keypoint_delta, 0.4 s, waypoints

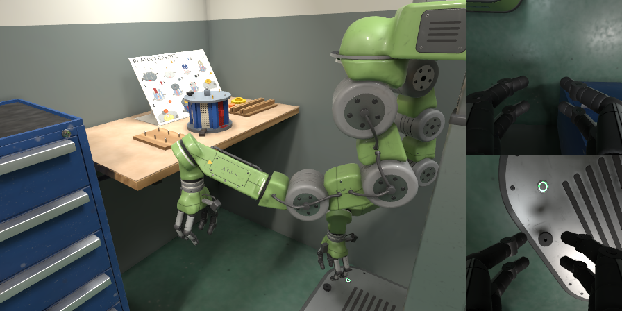R 329 843 855, 0 100 0, 36 0 -93, 42, tips 18 -29 147, 18 29 147, -18 29 146, -18 -29 147. L -122 544 708, 0 100 1, -64 0 -77, 39, tips 18 27 146, 18 -28 146, -18 -28 147, -18 28 147. Base. Camera 1179, -2 40 92, 100 4 0

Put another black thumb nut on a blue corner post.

R503565500496501504503501497t500500500i500499500m500500500r500500500 L500500500499501500499501500t500501500i500499500m500500500r500500500 B500500500
